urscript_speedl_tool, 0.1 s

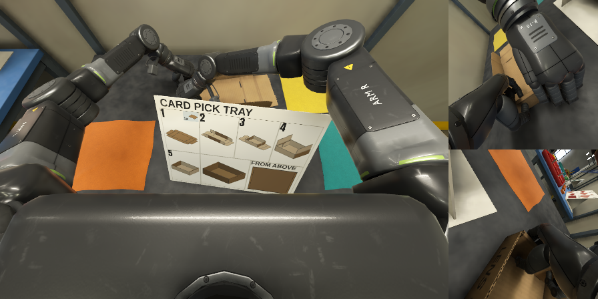R -134 549 424, -2 98 21, -97 3 -23, 25, tips 15 28 124, 21 67 125, 4 69 125, -13 67 121, -27 69 109. L -153 536 510, -4 100 -1, -99 -4 -14, 5, tips 19 -33 107, 18 -60 106, 6 -45 62, -10 -43 56, -22 -42 51. Base. Head 0 66. Camera 572, 0 92 39, 100 0 0

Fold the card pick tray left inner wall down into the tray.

speedl(in_tool([-0.001, 0.009, 0.002, 0.00, 0.00, 0.00]), a=5) # right
rq_move(255) # right
set_thumb([0.020, 0.131, -0.081]) # right
set_index([-0.010, -0.082, -0.032]) # right
set_middle([0.000, -0.040, -0.020]) # right
set_ring([0.000, -0.013, 0.000]) # right
set_little([-0.001, -0.011, 0.000]) # right
speedl(in_tool([0.000, 0.000, 0.000, 0.00, 0.00, 0.00]), a=5) # left
rq_move(255) # left
set_thumb([0.000, 0.000, 0.000]) # left
set_index([0.000, 0.000, 0.000]) # left
set_middle([0.000, 0.000, 0.000]) # left
set_ring([0.000, 0.000, 0.000]) # left
set_little([0.000, 0.000, 0.000]) # left
set_base([0.000, 0.000, 0.00])
set_head([0.00, 0.00])
